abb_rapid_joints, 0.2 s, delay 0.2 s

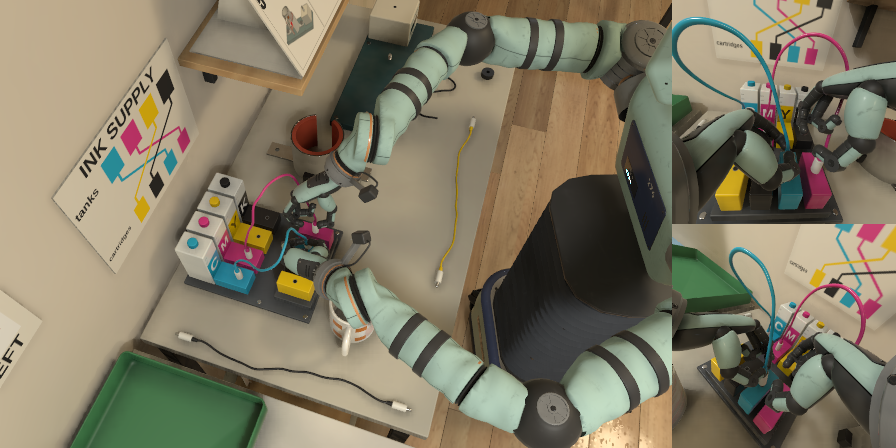R joints 108 32 -77 66 86 -66 95, 703 47 912, 2 36 -93, 100 -6 0, 11, tips 14 22 90, 14 56 91, 6 36 58. L joints 89 53 -69 76 104 -30 60, 713 65 893, -1 -79 -62, -100 1 0, 0, tips 15 -28 91, 16 -44 92, 5 -37 53. Torso joints 130. Base. Camera 652 519 1739, 1 -50 -87, -100 -1 0
T_ROB_R: MoveAbsJ [108.4,31.7,-77.2,66.5,86.1,-66.1,94.9], vmax, fine, tool0;
T_ROB_R: g_MoveTo 11.3;
T_ROB_R: Set_thumb [14.3,22.1,90.5];
T_ROB_R: Set_index [14.5,55.7,91.1];
T_ROB_R: Set_middle [5.5,36.3,58.0];
T_ROB_L: MoveAbsJ [88.7,52.8,-68.5,75.7,104.3,-30.5,60.4], vmax, fine, tool0;
T_ROB_L: g_MoveTo 0.1;
T_ROB_L: Set_thumb [15.5,-27.9,90.9];
T_ROB_L: Set_index [16.1,-43.7,92.3];
T_ROB_L: Set_middle [5.3,-37.5,53.3];
Set_torso [130.3];
Set_base [0.0,0.0,0.0];

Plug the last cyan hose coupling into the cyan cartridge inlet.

T_ROB_R: MoveAbsJ [111.1,42.0,-76.2,82.0,88.3,-69.0,104.6], vmax, fine, tool0;
T_ROB_R: g_MoveTo 12.2;
T_ROB_R: Set_thumb [14.3,21.3,90.5];
T_ROB_R: Set_index [14.3,56.1,91.0];
T_ROB_R: Set_middle [5.5,36.3,62.0];
T_ROB_L: MoveAbsJ [88.6,52.6,-68.6,75.6,104.2,-30.3,60.2], vmax, fine, tool0;
T_ROB_L: g_MoveTo 0.0;
T_ROB_L: Set_thumb [17.9,-48.9,77.8];
T_ROB_L: Set_index [19.8,-25.7,77.5];
T_ROB_L: Set_middle [5.3,-37.6,53.3];
Set_base [-0.1,0.0,0.0];
